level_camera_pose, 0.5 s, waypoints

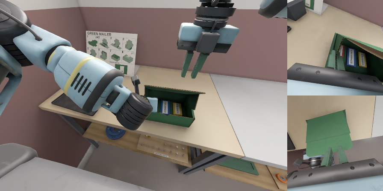R 140 160 259, -2 100 0, 98 1 -20, 20. L 9 330 300, 15 64 76, 99 -6 -14, 2. Base. Head 12 45. Camera 435, 0 71 71, 100 0 0
R535540315498600500598501480020 L502582325515564576599494486002 B500500500 E500500

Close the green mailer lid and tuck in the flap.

R533553314498600500598502480020 L502583325515564575599494486001
